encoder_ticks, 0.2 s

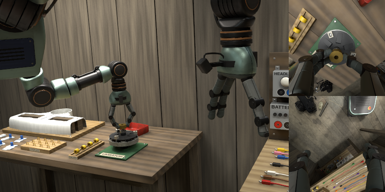R joints -30 130 108 -61 50 108, 447 -431 1121, 0 0 -100, 0 100 0, 126, tips 0 -75 146, 12 74 147, -12 74 147. L joints 9 23 95 23 -103 169, 465 363 912, 1 0 -100, 97 -22 1, 23, tips 0 21 145, 12 -19 146, -12 -20 146. Torso joints 836. Base. Camera 28 -982 1323, 37 91 -21, 92 -39 -7
1708,3525,3277,1358,2614,3278,126,0,-75,146,12,74,147,-12,74,147,2153,2307,3128,2310,874,3972,23,0,21,145,12,-19,146,-12,-20,146,836,0,0,2048

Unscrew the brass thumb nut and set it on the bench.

1709,3524,3278,1357,2615,3278,126,0,-75,146,12,74,147,-12,74,147,2155,2307,3131,2310,868,3970,8,0,-5,133,12,2,138,-12,1,138,836,0,0,2048
